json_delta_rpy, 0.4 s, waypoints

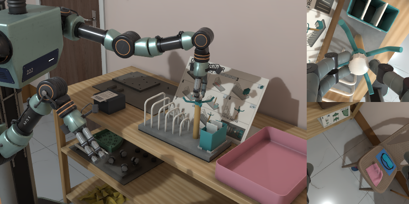R 504 -286 991, 65 -9 -75, 41 -79 45, 126, tips 0 -75 146, 12 74 147, -12 74 147. L 699 212 1004, 0 0 -100, -2 -100 0, 25, tips 0 25 145, 12 -17 147, -12 -17 147. Base. Camera 952 -1102 1606, -29 85 -43, 94 33 1

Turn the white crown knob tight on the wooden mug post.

{"right": {"position": {"x": 0.2, "y": 0.3, "z": 0.0}, "rotation": {"roll": 0.1, "pitch": -0.1, "yaw": 0.2}, "thumb": {"thumb_x": 0.0, "thumb_y": 0.1, "thumb_z": 0.0}, "index": {"index_x": 0.0, "index_y": -0.1, "index_z": 0.0}, "middle": {"middle_x": 0.0, "middle_y": -0.1, "middle_z": 0.0}}, "left": {"position": {"x": 0.0, "y": -0.6, "z": 0.3}, "rotation": {"roll": 0.0, "pitch": 0.1, "yaw": -6.8}, "grip": 0.07, "thumb": {"thumb_x": 0.0, "thumb_y": -7.6, "thumb_z": -2.0}, "index": {"index_x": 0.0, "index_y": 6.5, "index_z": -2.0}, "middle": {"middle_x": 0.0, "middle_y": 5.6, "middle_z": -1.9}}, "base": {"forward": 0.0, "left": -0.2, "turn_left": 0.0}}
